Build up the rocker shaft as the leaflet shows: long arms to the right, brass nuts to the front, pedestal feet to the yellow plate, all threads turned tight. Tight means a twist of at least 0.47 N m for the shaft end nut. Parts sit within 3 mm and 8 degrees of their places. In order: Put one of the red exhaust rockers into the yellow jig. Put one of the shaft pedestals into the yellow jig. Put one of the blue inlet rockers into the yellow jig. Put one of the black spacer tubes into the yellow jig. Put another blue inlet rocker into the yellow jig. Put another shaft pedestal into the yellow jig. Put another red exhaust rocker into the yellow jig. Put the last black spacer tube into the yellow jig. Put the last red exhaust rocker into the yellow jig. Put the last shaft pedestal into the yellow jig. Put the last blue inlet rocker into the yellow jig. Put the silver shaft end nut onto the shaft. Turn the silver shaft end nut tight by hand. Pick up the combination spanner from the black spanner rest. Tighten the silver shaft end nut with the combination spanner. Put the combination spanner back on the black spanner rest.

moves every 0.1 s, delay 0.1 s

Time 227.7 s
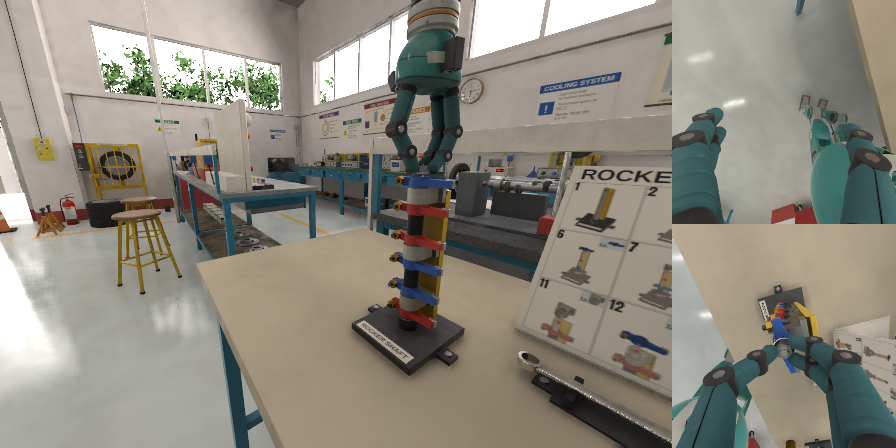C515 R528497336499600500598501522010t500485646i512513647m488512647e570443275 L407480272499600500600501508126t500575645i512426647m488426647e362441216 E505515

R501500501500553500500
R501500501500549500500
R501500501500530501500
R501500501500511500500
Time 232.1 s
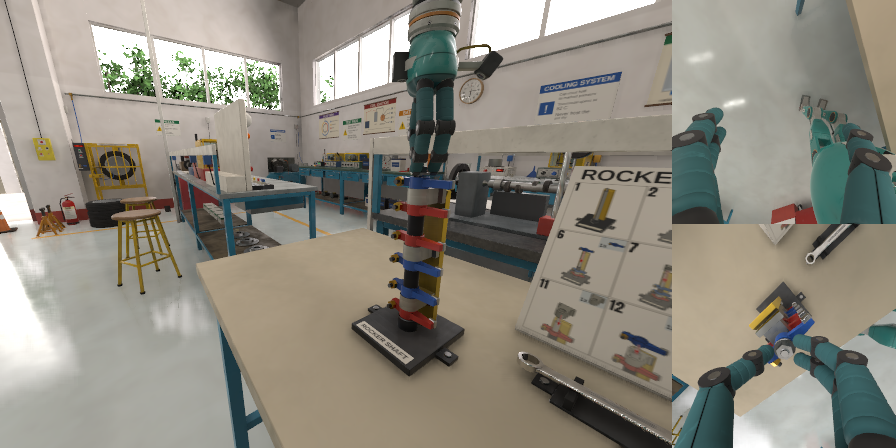C515 R529497336499600500497500400021t500480646i512518647m488518647e572451277 L408481272499600500600501508126t500575645i512426647m488426647e362441216 E505515

R500500500
hold
Rt500505500i500496500m500495500
Rt500506500i500495500m500494500
Rt500506500i500495500m500494500
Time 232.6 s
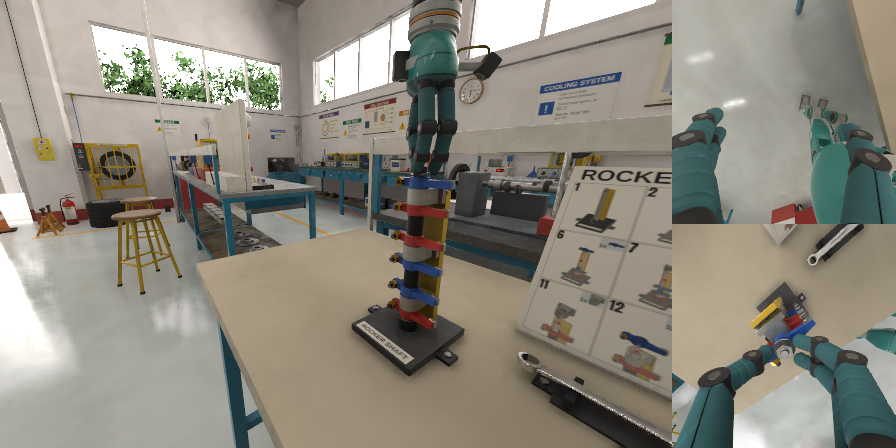C515 R529497336499600500497500400017t500482646i512516647m488517647e572451277 L408481272499600500600501508126t500575645i512426647m488426647e362441216 E505515

Rt500501500i500495500m500494500
Rt500500499i500495500m500494499
Ri500495500m500498499
Rt500505498i500499499m500497498
Rt500509498i500497498m500494498
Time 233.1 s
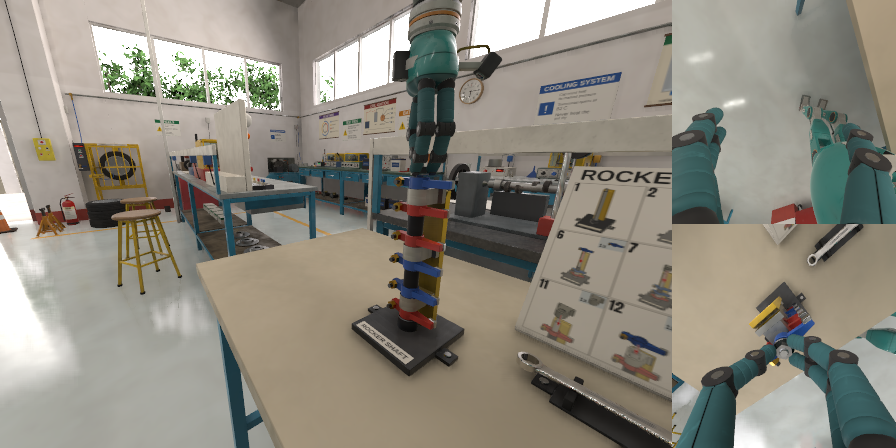C515 R529497336499600500497500400012t500483646i512511647m488513647e572451277 L407481272499600500600501508126t500575645i512426647m488426647e362441216 E505515

R500500501500504500500
R500500500500522500500t500507498i500496498
R500500500500542500500i500495498m500493497
R500501500500552500500
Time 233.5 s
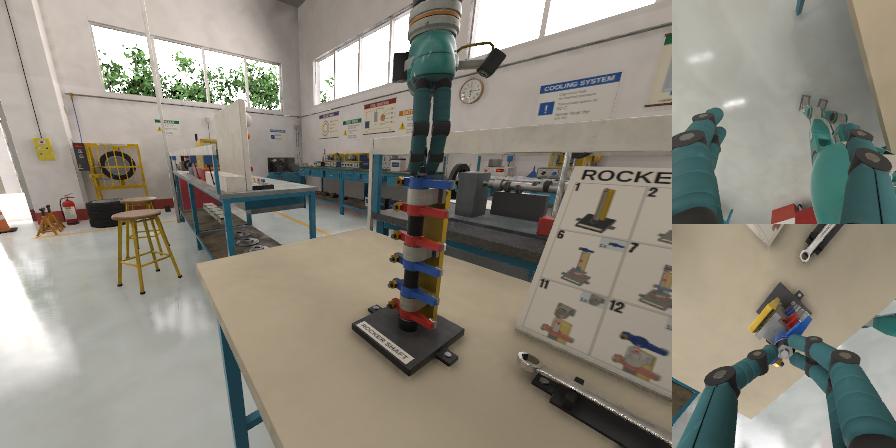C515 R529497336498600500466499406011t500485646i512512647m488513648e572451277 L407481272499600500600501508126t500575645i512426647m488426647e362441216 E505515

R500501500500554500500e500496499
R500500500500554500500m500492497
R500500501500553500500t500508497i500494498
R500500501500553500500m500491497
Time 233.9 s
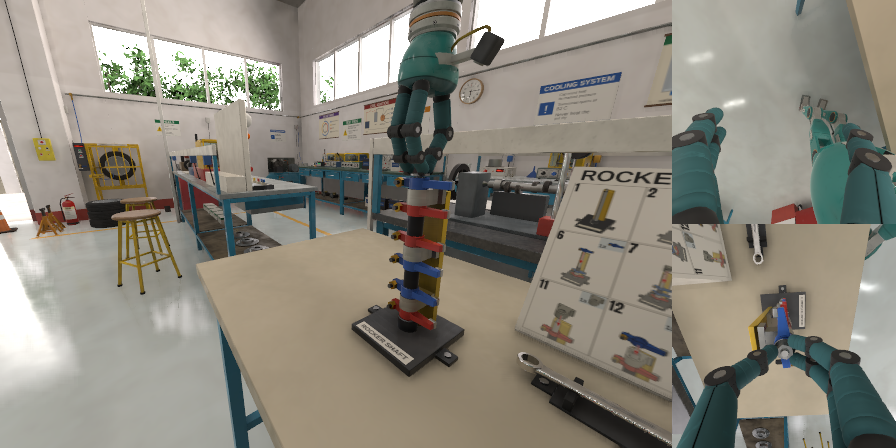C515 R529497336498600500413498451011t500485646i512512647m488513647e572450276 L408481272499600500600501508126t500575645i512426647m488426647e362441216 E505515

R500500501500554499500t500509496m500492497e499495499
R500500501500554499500
R500500501500554500500
R501500501501553500500e500496499
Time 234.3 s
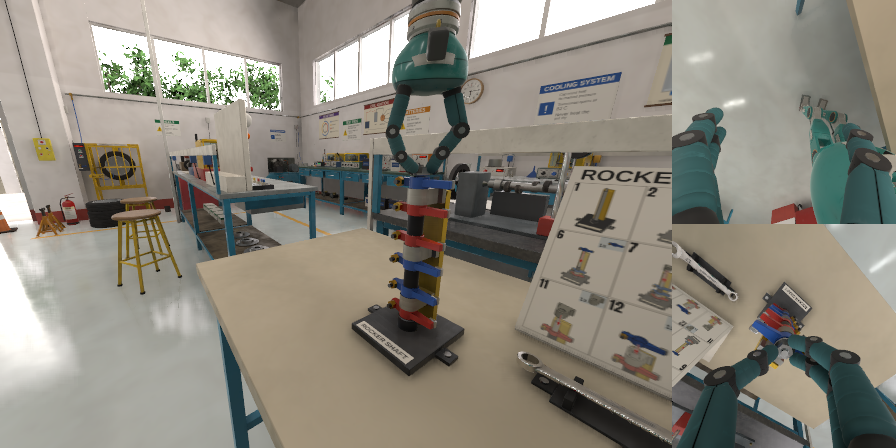C515 R528497336499600499408499538010t500485646i512512647m488513647e572449276 L407480272500600500600501508126t500575645i512426647m488426647e362441216 E505515

R501500501500554500500
R501500502500554500500
R501501502500554500500e499495499
R501500501500553499500
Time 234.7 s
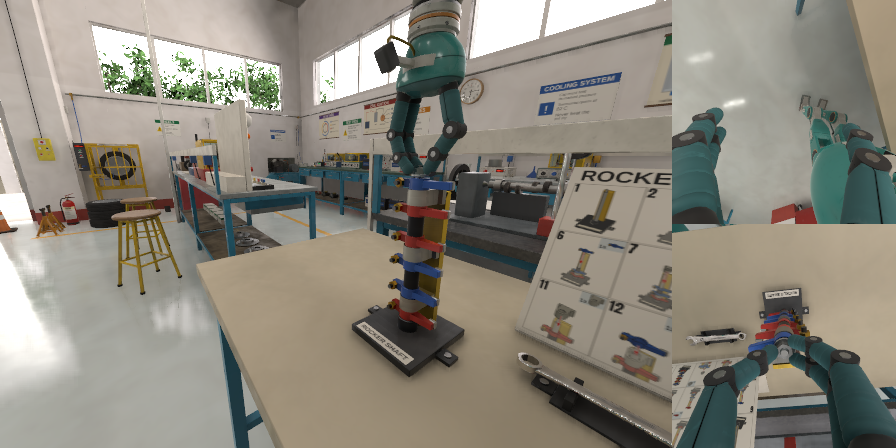C515 R528497336498600500464499593010t500485646i512512647m488513647e571448276 L408481272500600500600501508126t500575645i512426647m488426647e362441216 E505515

R502500501500553500500
R502500501500554500500
R502500501500554500500e499495499
R502500501500554500500
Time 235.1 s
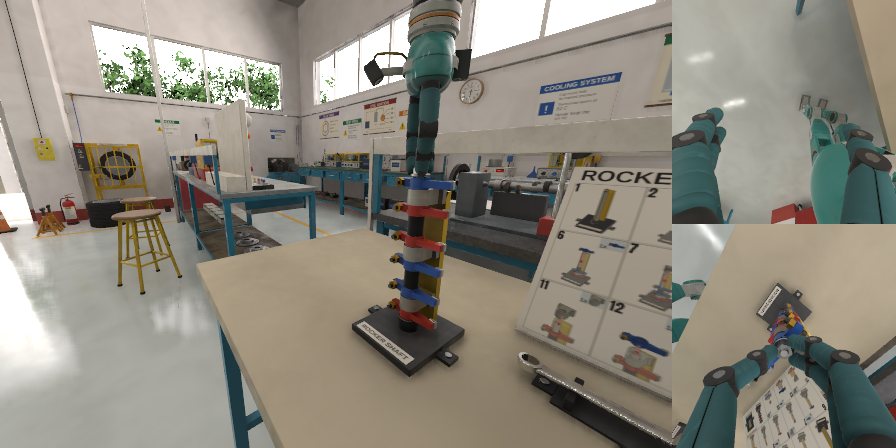C515 R528497336498600500542501591010t500485646i512512647m488513647e571446275 L407481272500600500600501508126t500575645i512426647m488426647e362441216 E505515

R502500501500554500500
R502500501500554500500e498494499
R502500500500554500500
R502500500500553500500
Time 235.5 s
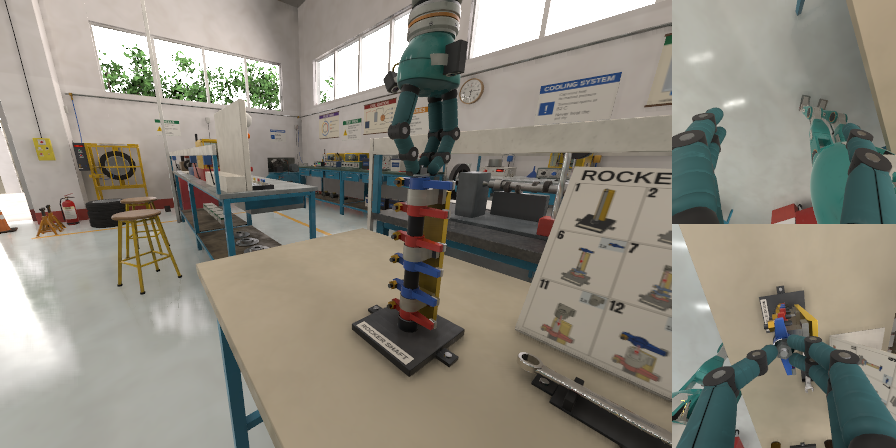C515 R528497336499600500595501532010t500484646i512512647m488512647e571444275 L407481272500600500600501508126t500575645i512426647m488426647e362441216 E505515

R502500500499553500500
R501500500500554500500e497494499
R501500500500550500500
R501500500500531500500
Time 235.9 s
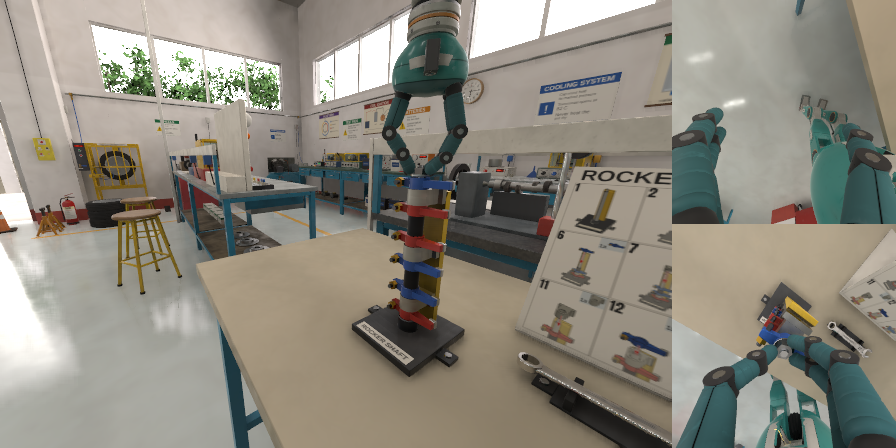C515 R528498336499600500593501464011t500484646i512512647m488513647e570443275 L407481272500600500600501508126t500575645i512426647m488426647e362441216 E505515

R501500500500511500500
R501500500500502500500
hold
Rt500507498i500496499m500495499
Rt500502499i500499499m500498499
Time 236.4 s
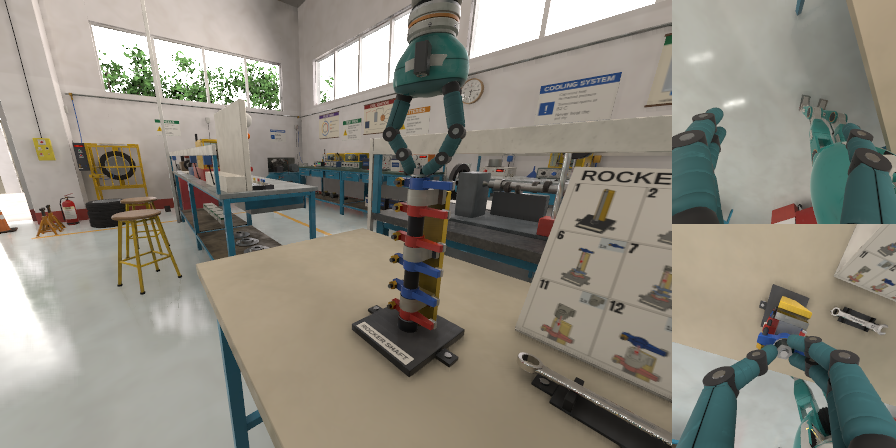C515 R528498336499600500585501447012t500483646i512512647m488513647e570442274 L408481272500600500600501508126t500575645i512426647m488426647e362441216 E505515

Rt500499500i500501500m500501500
Rt500498500i500502500m500503500
Rt500497500i500504500m500504500
Rt500497500i500505500m500505500
Rt500497500
hold
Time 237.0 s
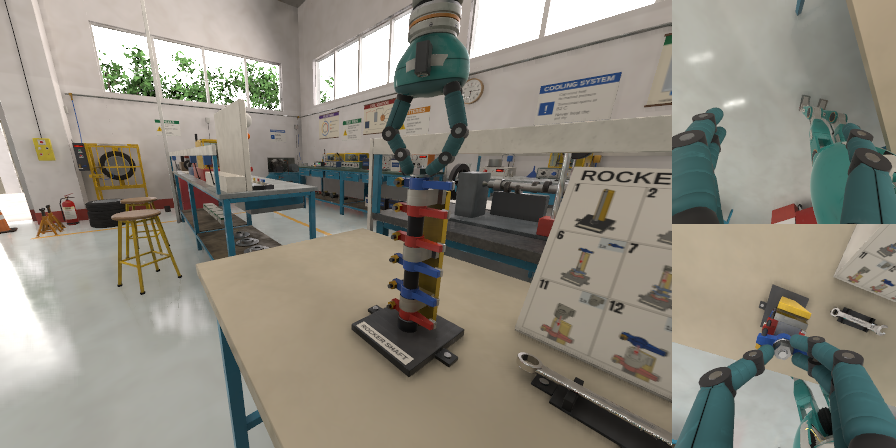C515 R529498336499600500585501447020t500480646i512516647m488517647e570442274 L408481272499600500600501508126t500575645i512426647m488426647e362441216 E505515

R500500500500496500500t500501499i500502500
R500500500500478500500
R500500500500458500500e501502501
R500500500500448500500
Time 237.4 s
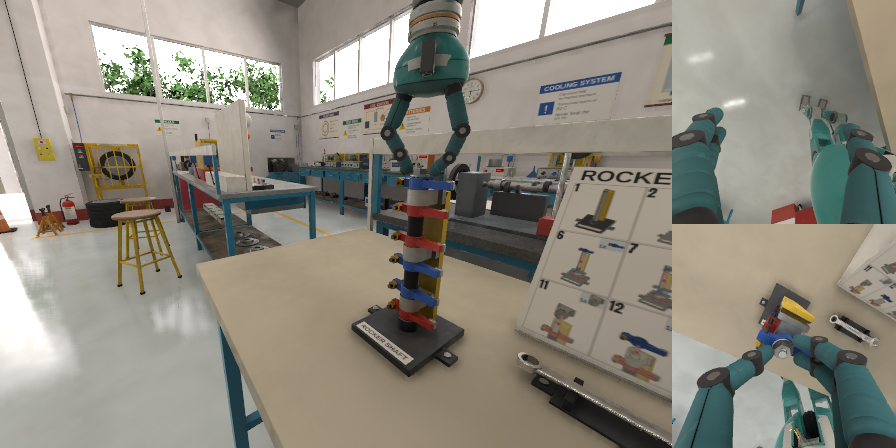C515 R529498336499600500597501478020t500480645i512518647m488518647e570443275 L407481272499600500600501508126t500575645i512426647m488426647e362441216 E505515

R500500500500447500500
R500500500500447500500
R500501500500447500500e500503501
R500500500500446500500
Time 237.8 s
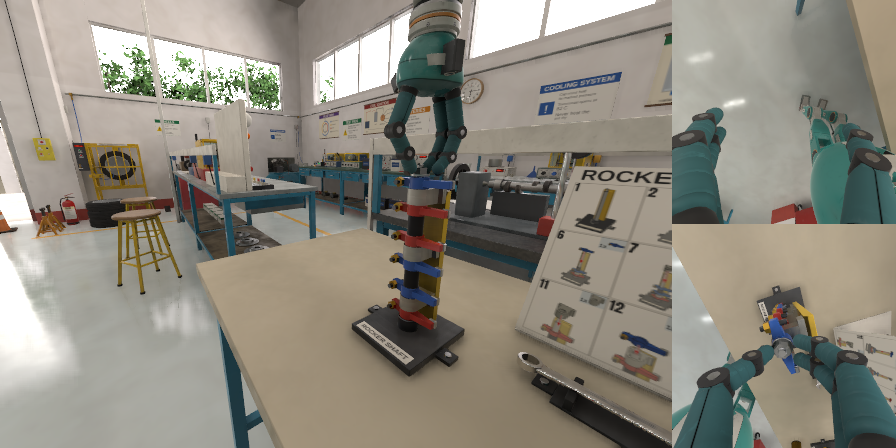C515 R529498336499600500584501554020t500480645i512518647m488518647e571445275 L407481272499600500600501508126t500575645i512426647m488426647e362441216 E505515

R499499500500447500500
R500501500500446500500
R500501500500446500500e501502501
R500500500500447500500
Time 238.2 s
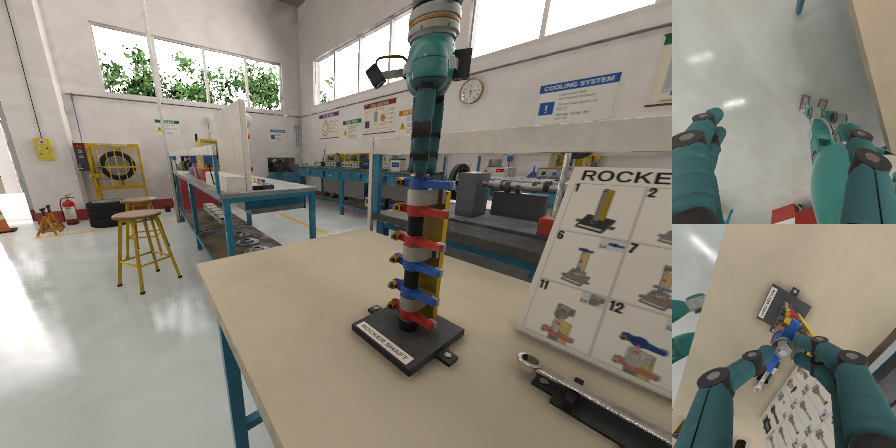C515 R529498336499600500519500598020t500480645i512518647m488518647e571446276 L408481272499600500600501508126t500575645i512426647m488426647e362441216 E505515

R500499500500447500500
R500500500500446500500
R500500500500446500500e499502500
R500501500500447500500
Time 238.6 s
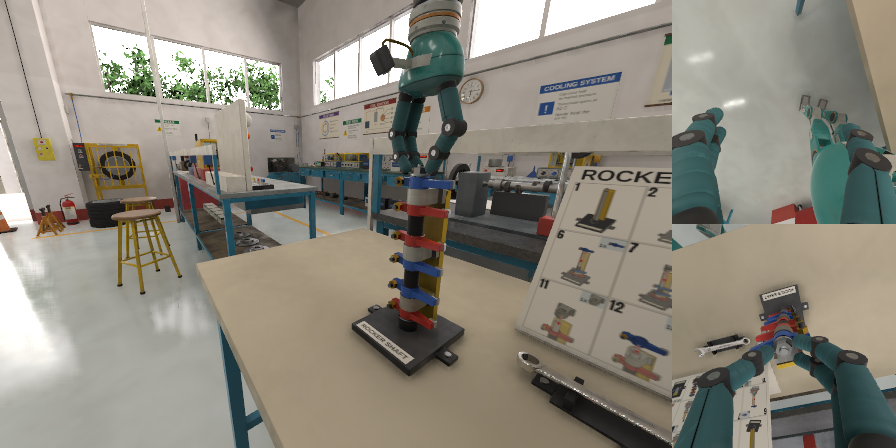C515 R529498336498600500442499581020t500480645i512518647m488518647e572448276 L408481272499600500600501508126t500575645i512426647m488426647e362441216 E505515

R500500500500447500500
R500501500500446499500
R500499501500447500500e501501501
R500500500500447500500
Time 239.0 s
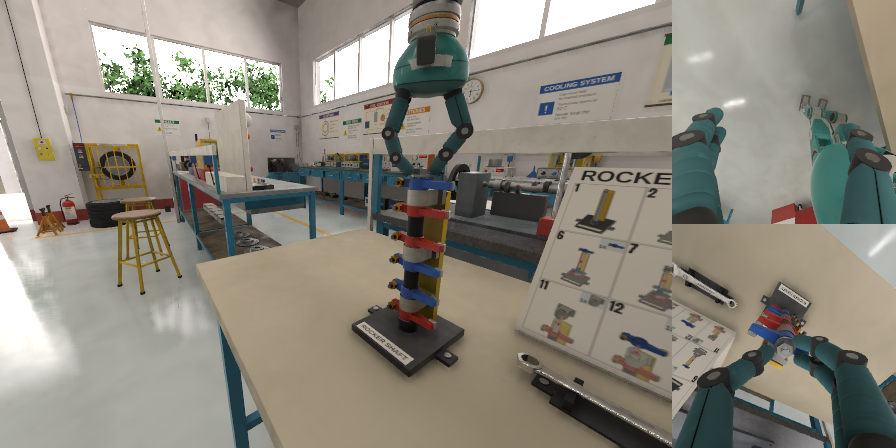C515 R529498336499600500403499525020t500480645i512518647m488518647e571450276 L408481272500600500600501508126t500575645i512426647m488426647e362441216 E505515

R500500500500446500500
R500498500501446500500
R500501500500447500500e499501499
R500501500500447500500
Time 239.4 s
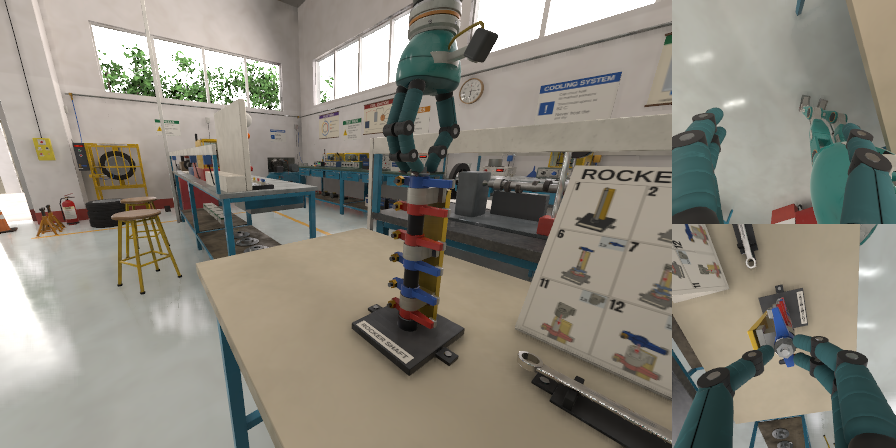C515 R529497336498600500421499439020t500480645i512518647m488518647e572451277 L408480272499600500600501508126t500575645i512426647m488426647e362441216 E505515

R499499500500447500500
R500502500500447500500
R500500500500450500500e501500500
R500500500500469499500
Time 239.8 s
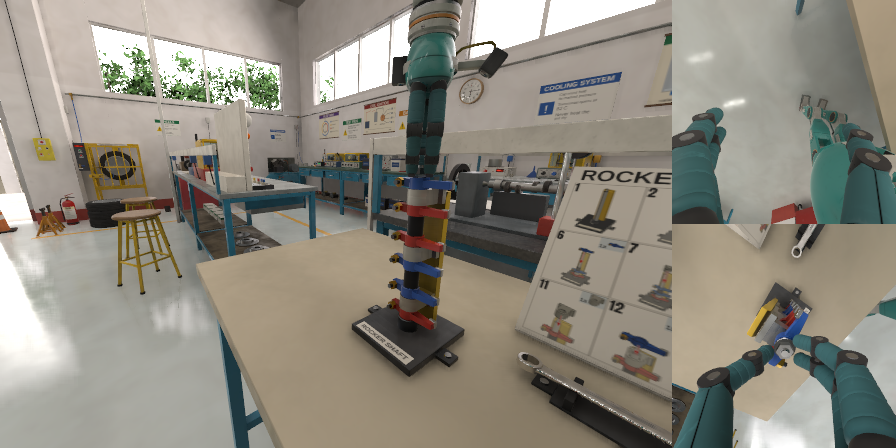C515 R529498336498600500487499401020t500480645i512518647m488518647e572452277 L408481272499600500600501508126t500575645i512426647m488426647e362441216 E505515

R500499500500489500500
hold
hold
R500501500t500504500i500495500m500495500
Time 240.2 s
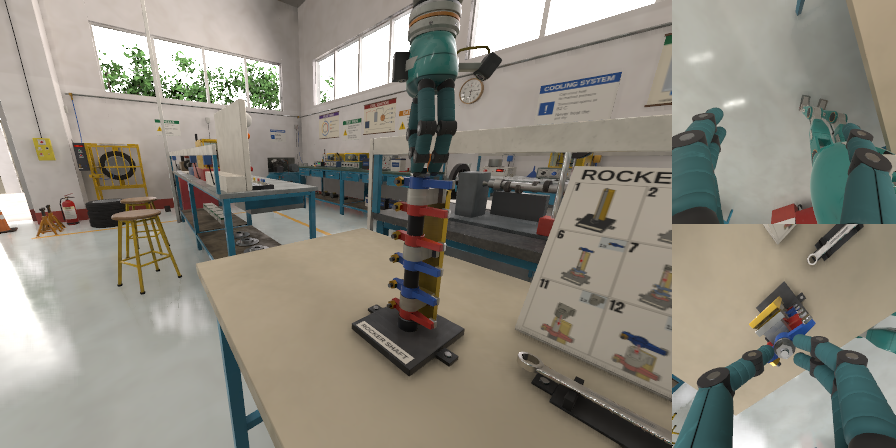C515 R529497336498600499497499400020t500480645i512518647m488518647e572451277 L407480272499600500600501508126t500575645i512426647m488426647e362441216 E505515

Rt500505500m500494500
Ri500495500
Rt500505500i500494500m500494500
Rt500499500i500495500m500494500
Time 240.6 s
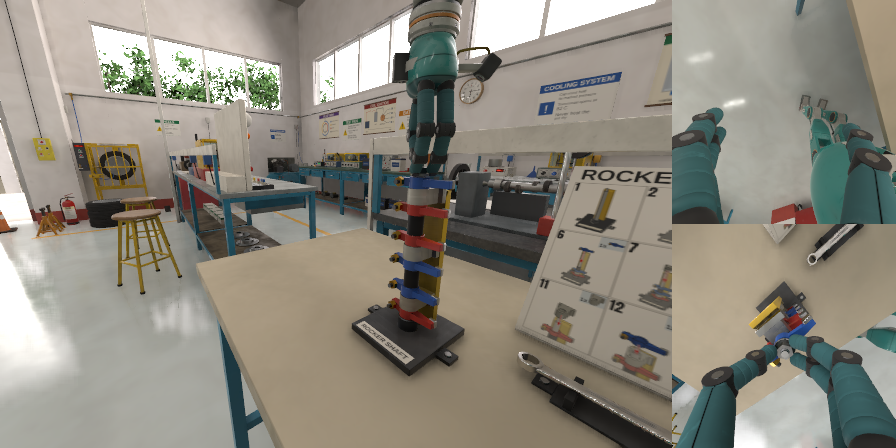C515 R529497336498600499497499400011t500484646i512512647m488513648e572451277 L407481272499600500600501508126t500575645i512426647m488426647e362441216 E505515

Ri500494500m500493499
Rt500504498i500497498m500496498
Rt500509497i500496497m500494497
R500501501501504500500t500510497i500495497m500494497
R500500501501522500500m500493497
R500500501500542500500
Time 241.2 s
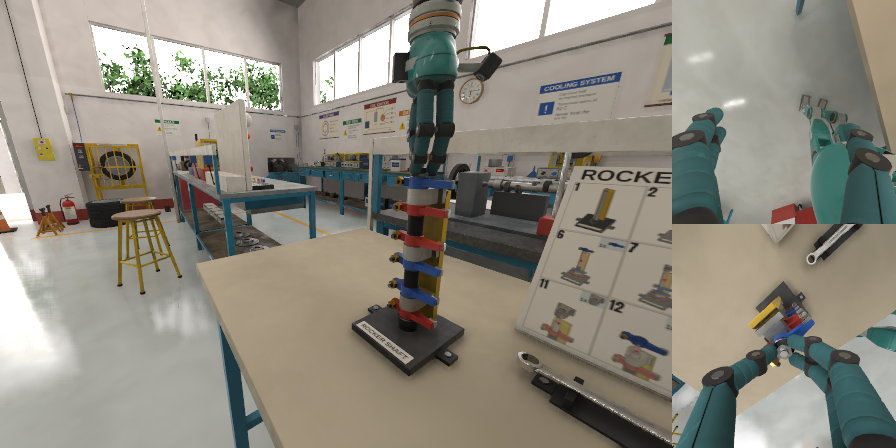C515 R528497336498600500490500400011t500484646i512512647m488513647e572451277 L408481272499600500600501508126t500575645i512426647m488426647e362441216 E505515

R500500501500551500500t500507497i500493497
R500500500500554500500m500492496e499496499
R500500500500554500500
R500500501500554500500
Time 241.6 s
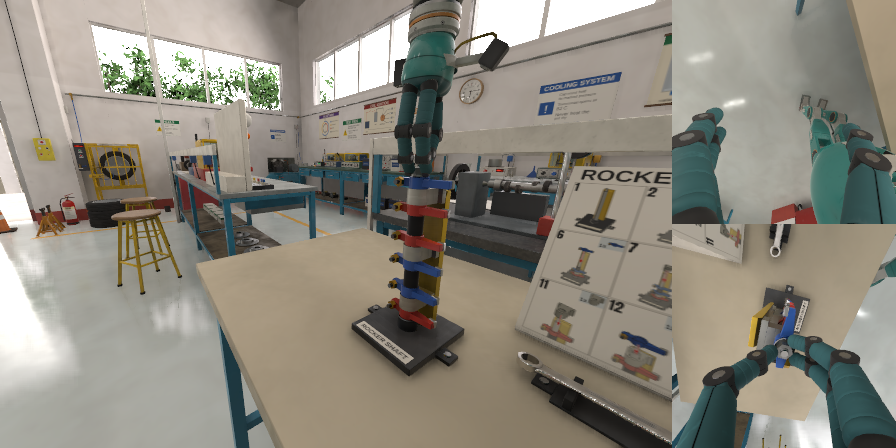C515 R528498336498600500431499427011t500485645i512512647m488513647e572451277 L408481272499600500600501508126t500575645i512426647m488426647e362441216 E505515

R501500501500553500500e499496500
R501500501500553499500
R501500501500553499500
R501500501500554500500e500496500
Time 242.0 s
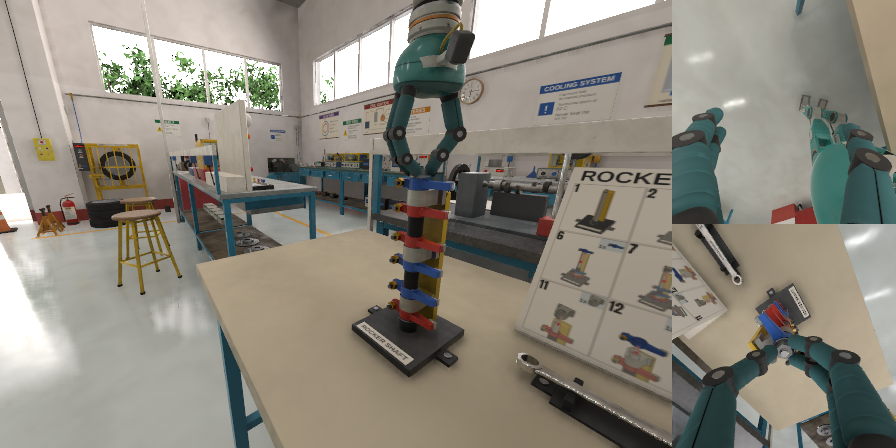C515 R528498336499600500400499509011t500484645i512512647m488513647e571450276 L408481272500600500600501508126t500575645i512426647m488426647e362441216 E505515

R501500501500554500500
R501500501500554500500
R501500501500554500500e500495499
R502500501500553500500
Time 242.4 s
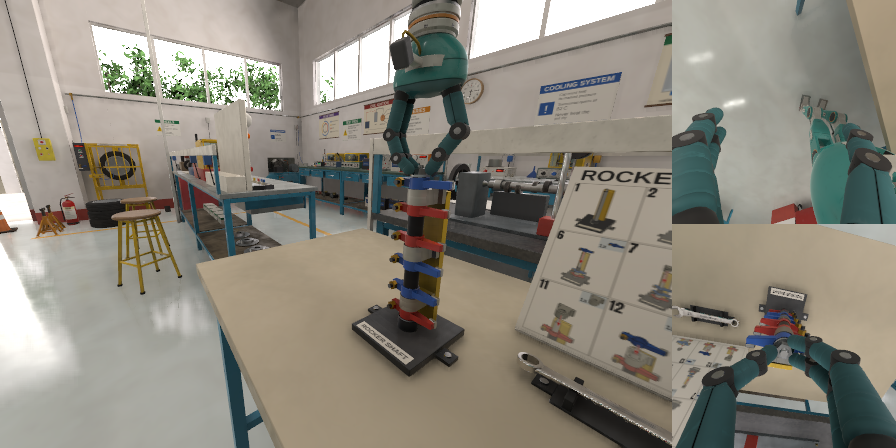C515 R528498336498600500430499572011t500484645i512512647m488512647e572449276 L407481272500600500600501508126t500575645i512426647m488426647e362441216 E505515

R502500501500553499500t500508497i500495498m500494498
R502500501500554499500
R502500500500554500500e499494499
R502500500500554500500
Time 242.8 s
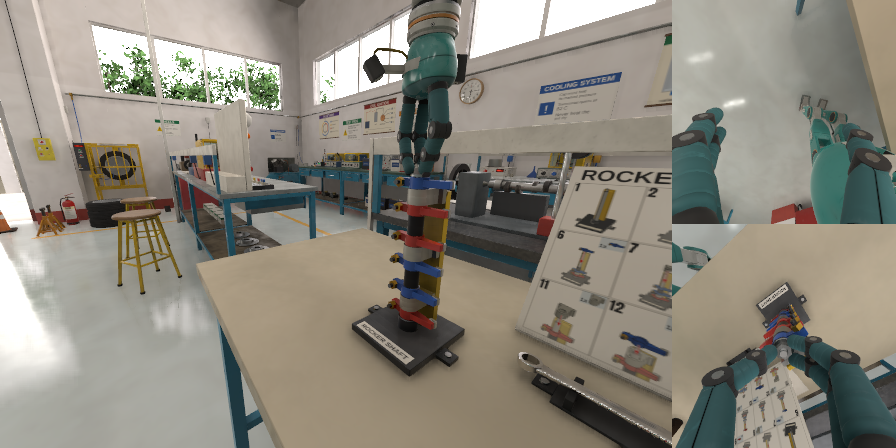C515 R528498336499600500514500599011t500484645i512512646m488512647e571447276 L407481272500600500600501508126t500575645i512426647m488426647e362441216 E505515

R501500500500554500500
R501500500500554500500
R501500500500553500500e499494499
R501500500500553500500
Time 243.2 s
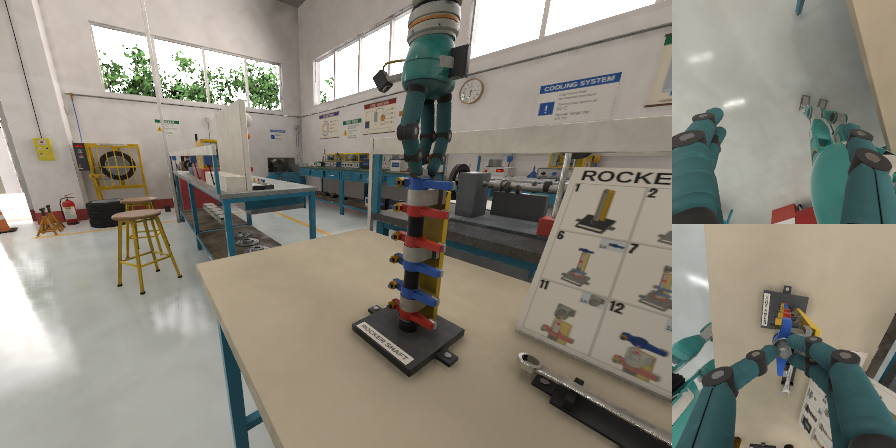C515 R528498336499600500581501559011t500484645i512512646m488512647e571445275 L408481272500600500600501508126t500575645i512426647m488426647e362441216 E505515

R501500500500554500500
R501500500500554500500e498494499
R501500500500553500500
R501500500500549500500
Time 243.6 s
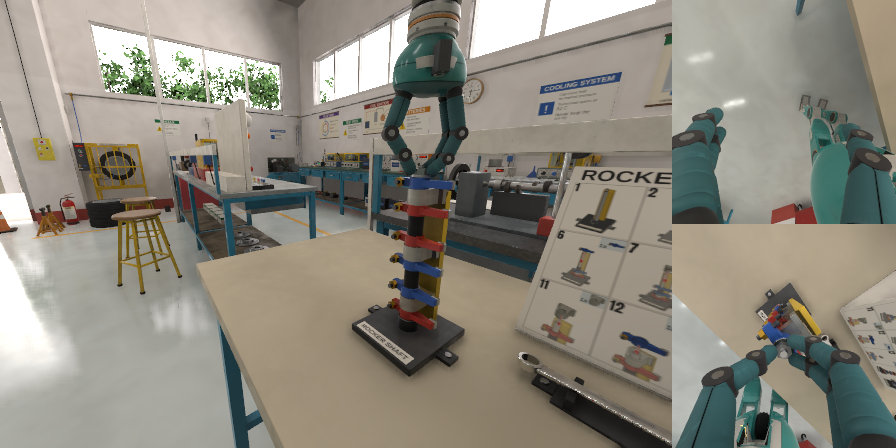C515 R528498336499600500598501482011t500484645i512512646m488512647e570443275 L407481272500600500600501508126t500575645i512426647m488426647e362441216 E505515

R501500501500531501500
R501500501500512500500
R501500500500502500500
hold
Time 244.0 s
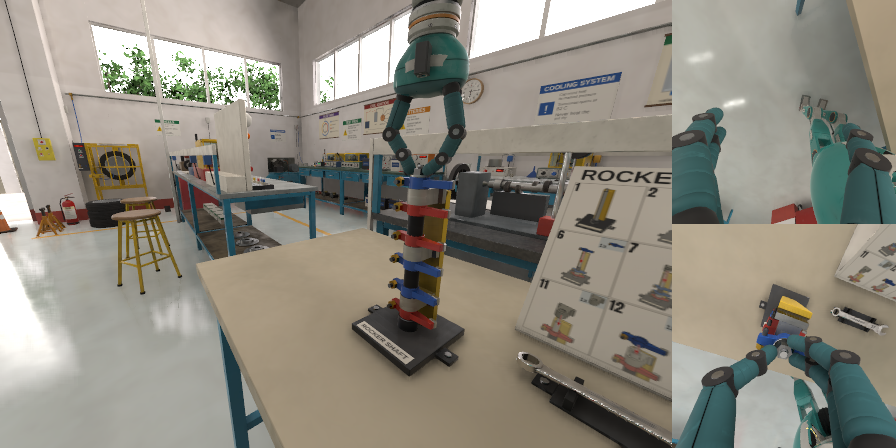C515 R528498336499600500585501447011t500484645i512512646m488512647e570442275 L407481272500600500600501508126t500575645i512426647m488426647e362441216 E505515

hold
Rt500506498i500496499m500495498
Rt500502499i500499499m500498499
Rt500499500i500501500m500501500
Rt500498500i500503500m500503500
Rt500497500i500504500m500504500
Ri500504500m500504500
Rt500498500
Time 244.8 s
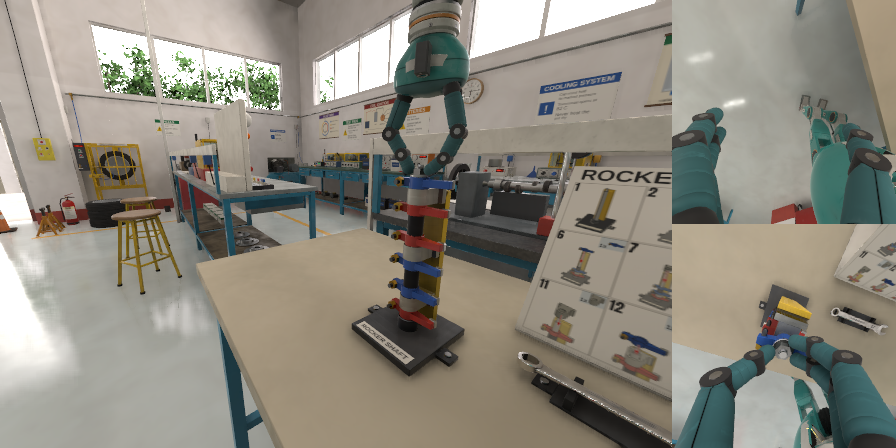C515 R529498336499600500585501447017t500481646i512514646m488515647e570442275 L407481272499600500600501508126t500575645i512426647m488426647e362441216 E505515

hold
R500500500500496500500t500501500i500502500m500502500
R500500500500478500500e500499500
R500500500500458500500
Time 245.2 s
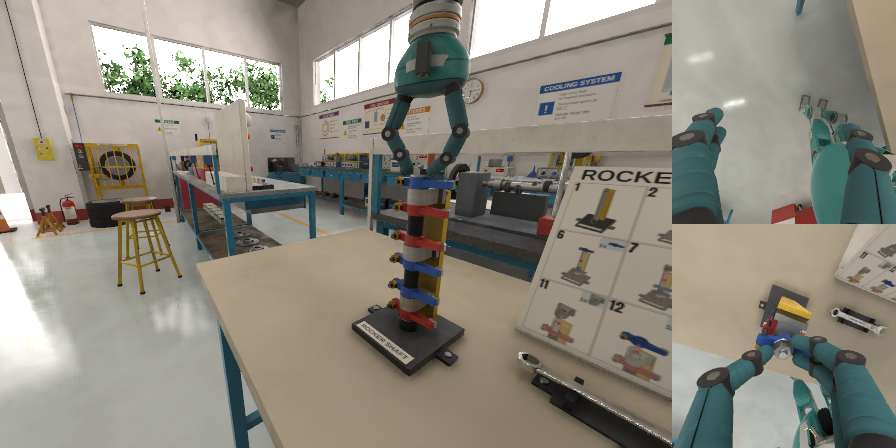C515 R529498336499600500588501453020t500480646i512517646m488517647e570442275 L408481272499600500600501508126t500575645i512426647m488426647e362441216 E505515

R499500500500448500500
R500500500500447500500
R500500500500447500500e500503500
R500500500500447500500
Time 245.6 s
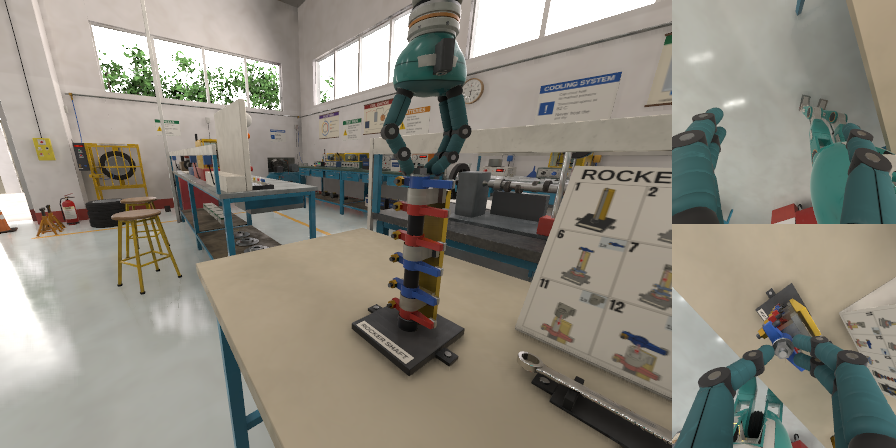C515 R529498336499600500596501527020t500481646i512517646m488518647e571444275 L407480272499600500600501508126t500575645i512426647m488426647e362441216 E505515

R500500500500447500500
R500502500500446500500
R500500500500446500500e501502501
R500499500500447500500
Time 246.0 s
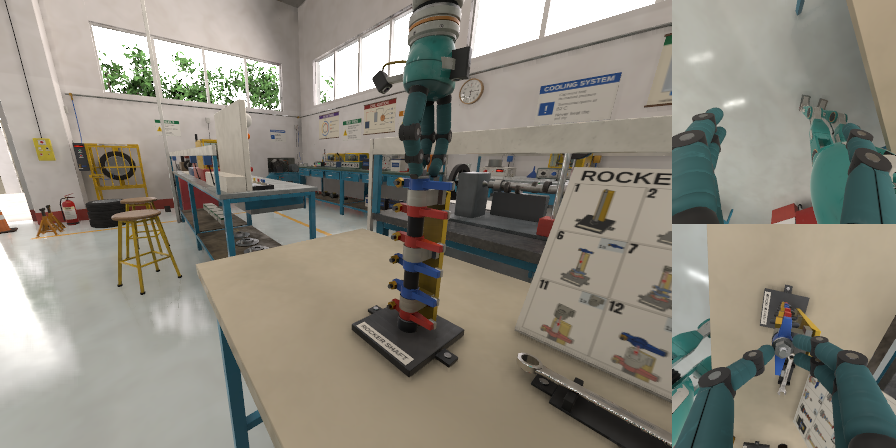C515 R529498336498600500556501583020t500481646i512518646m488518647e571447275 L408481272499600500600501508126t500575645i512426647m488426647e362441216 E505515

R500500500500447500500
R500500500500446500500
R500500500500446500500e500502501
R500500500500447500500
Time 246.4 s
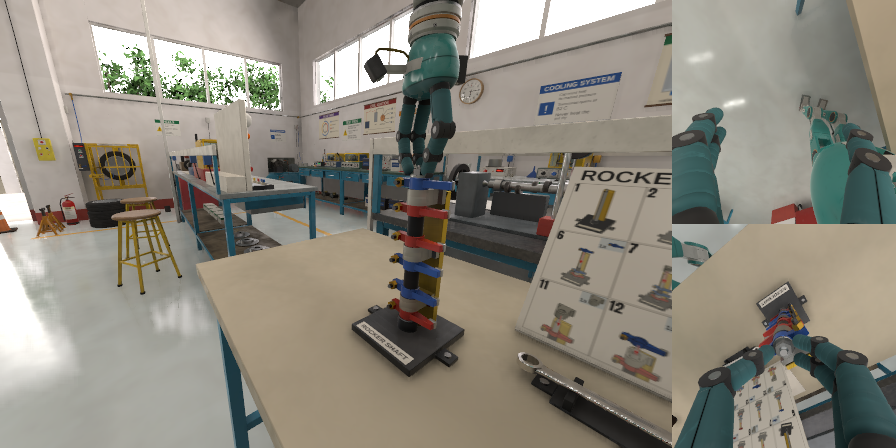C515 R529498336498600500469500595020t500481646i512518646m488518647e572448276 L407481272499600500600501508126t500575645i512426647m488426647e362441216 E505515

R500500500500447500500
R500500500500446500500
R500500500500446500500e500501500
R500501500500447500500
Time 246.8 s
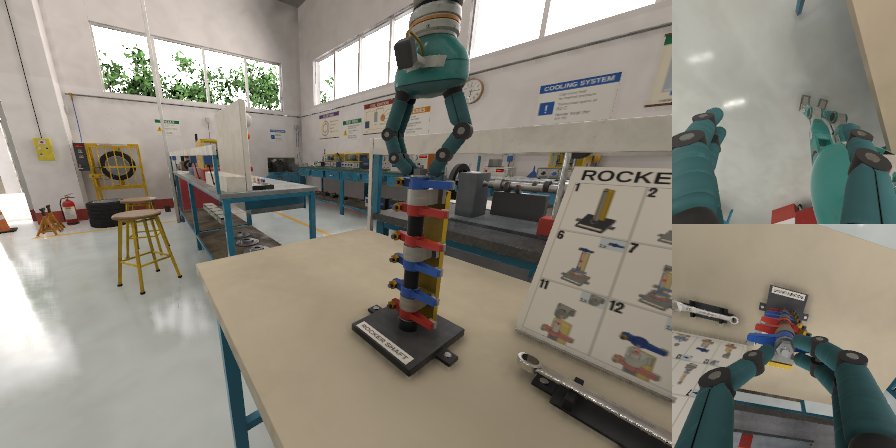C515 R529498336498600500410499544020t500481646i512518646m488518647e572449276 L408481272499600500600501508126t500575645i512426647m488426647e362441216 E505515

R500500500501447500500
R500500500500446500500
R500500500500446499500e499501501
R499500500500446500500
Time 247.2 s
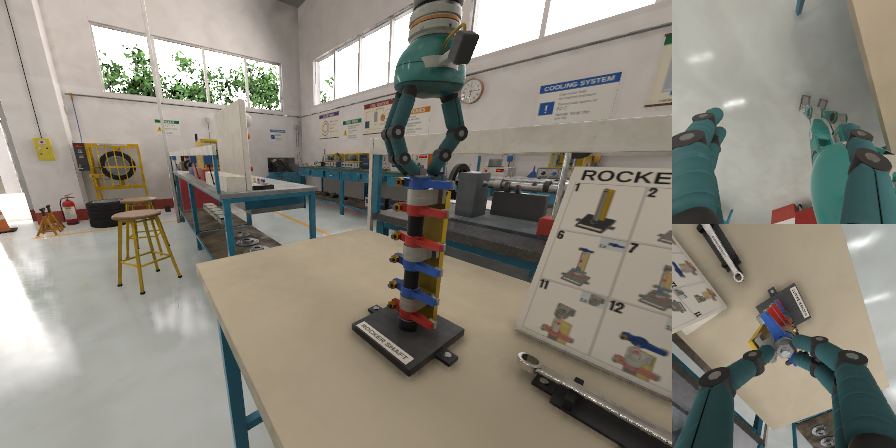C515 R529498336498600500403498475020t500481646i512518646m488518647e572451276 L407481272499600500600501508126t500575645i512426647m488426647e362441216 E505515

R500499500500446500500
R500500500500447500500
R500501500500447500500e500500500
R500500500500450500500
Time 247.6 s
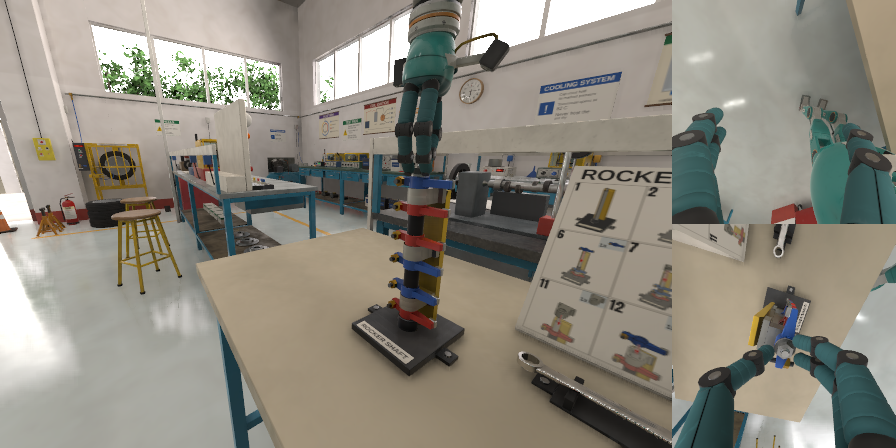C515 R528498336498600499460499408020t500481646i512518646m488518647e572452277 L407480272499600500600501508126t500575645i512426647m488426647e362441216 E505515

R500499500501469500500
R500500500500489500500
hold
hold
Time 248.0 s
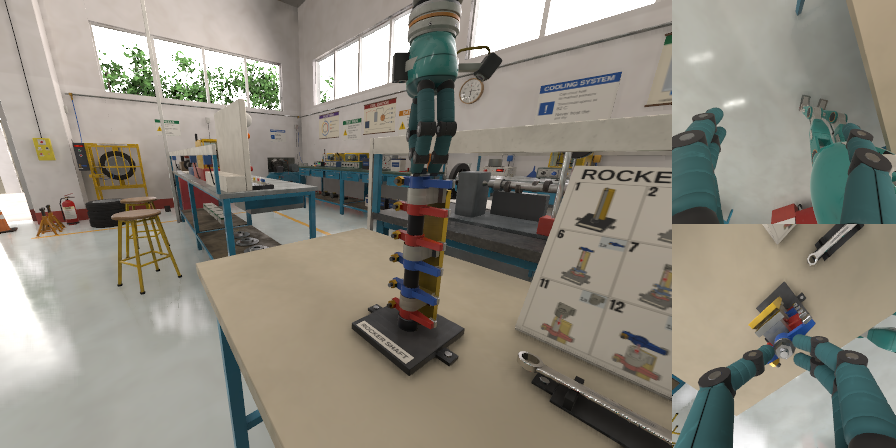C515 R529497336499600500497500400020t500481646i512518646m488518647e572452277 L407480272499600500600501508126t500575645i512426647m488426647e362441216 E505515

Rt500505500i500496500m500496500
Rt500506500m500495500
Rt500506500i500496500m500495500
Rt500501499i500495500m500495500
Rt500500499m500495500
